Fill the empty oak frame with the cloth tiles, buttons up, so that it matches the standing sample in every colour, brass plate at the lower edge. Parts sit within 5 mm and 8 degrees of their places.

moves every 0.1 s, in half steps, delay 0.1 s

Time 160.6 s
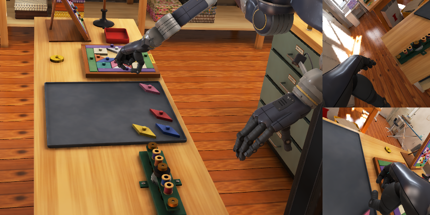C529 R490689651494600503408493540010t518529606i518564608m506544574r490540566l479540559e570609690 L567642472500600500598500521096t515512623i521394624m504394625r487393622l472396602e634651453

R538500427499464498500e500498500
R535498426498464501500e497496499
R535500426498464501500e492496496
R535500426500464500500e488498495
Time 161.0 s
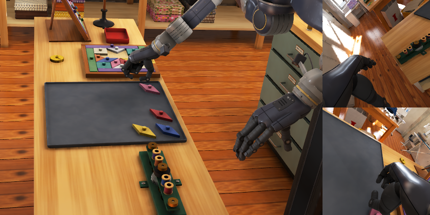C529 R498689635493600501401493513010t518529606i518564608m506544574r490540566l479540559e570608690 L567642472500600500598500521096t515512623i521394624m504394625r487393622l472396602e634651453

R535498426500462500500e486496494
R536500428499462498500e483498493
R536500428499464498500e478500490
R535500426498464501500e472498484
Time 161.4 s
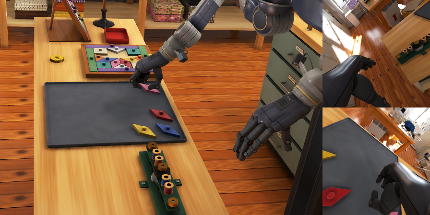C529 R506689618494600500401494485010t518529606i518564608m506544574r490540566l479540559e567608688 L567642472500600500598500521096t515512623i521394624m504394625r487393622l472396602e634651453

R536500428498464501500
R536498428500464500500
R537498425500464500500
R535498426500464500500e457494472
